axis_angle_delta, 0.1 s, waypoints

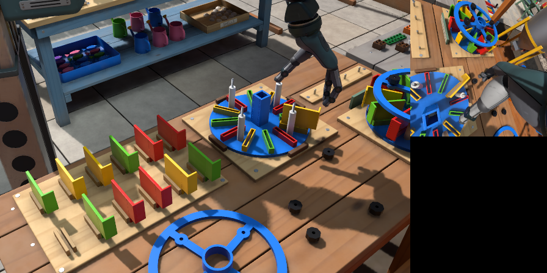R 572 -436 150, -28 11 -96, 80 -52 -29, 96, tips 15 -11 123, 21 103 125, 4 104 126. Base. Camera 128 -1149 680, 22 74 -64, 96 -29 0

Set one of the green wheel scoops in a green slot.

position: -2.4 -1.9 0.7; rotation: 0.57 0.02 0.82 1.4; thumb: 0.0 0.0 0.0; index: 0.0 0.1 0.0; middle: 0.0 0.0 0.0
base: 0.0 0.0 0.0
